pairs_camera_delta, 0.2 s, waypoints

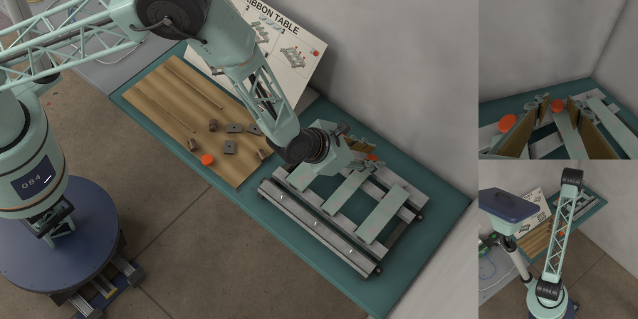R 369 -8 1492, 74 11 66, 31 82 -48, 47. Base. Camera 1349, 5 -51 -86

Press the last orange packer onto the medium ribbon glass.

position x=-6 y=-9 z=-16 rotation rx=+0.0 ry=-0.6 rz=+0.0 grip=+9 | base forward=+0 left=+0 turn_left=+0.0
